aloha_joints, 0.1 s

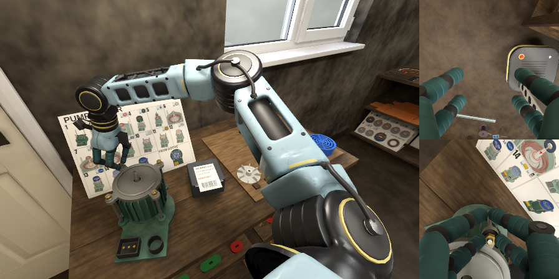R joints 117 33 -120 80 113 -71 101, 579 -178 188, 15 8 -99, 48 -88 0, 0, tips 18 -9 129, 19 7 129, -19 14 130, -19 -12 131. L joints 129 102 -101 128 -79 115 -60, 303 401 241, 0 0 -100, 0 -100 0, 56, tips 19 36 131, 19 -36 131, -19 -37 131, -19 36 131. Torso joints 620. Base. Head -49 37. Camera 108 -65 574, 52 -60 -61, -76 -65 0
[2.244, 1.781, -1.765, 2.238, -1.376, 2.012, -1.053, 0.50, 0.019, 0.036, 0.131, 0.019, -0.036, 0.131, -0.019, -0.037, 0.131, -0.019, 0.036, 0.131, 2.034, 0.576, -2.095, 1.388, 1.970, -1.238, 1.755, 0.00, 0.018, -0.009, 0.129, 0.019, 0.007, 0.129, -0.019, 0.014, 0.130, -0.019, -0.012, 0.131, 0.620, 0.000, 0.000, 0.000, -0.861, 0.654]

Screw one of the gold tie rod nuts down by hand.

[2.245, 1.780, -1.765, 2.237, -1.375, 2.013, -1.052, 0.50, 0.019, 0.036, 0.131, 0.019, -0.037, 0.131, -0.019, -0.037, 0.131, -0.019, 0.036, 0.131, 2.108, 0.511, -2.211, 1.399, 1.960, -1.224, 2.480, 0.00, 0.019, 0.002, 0.124, 0.019, -0.008, 0.121, -0.019, -0.003, 0.122, -0.019, 0.009, 0.121, 0.620, 0.000, 0.000, 0.000, -0.860, 0.654]
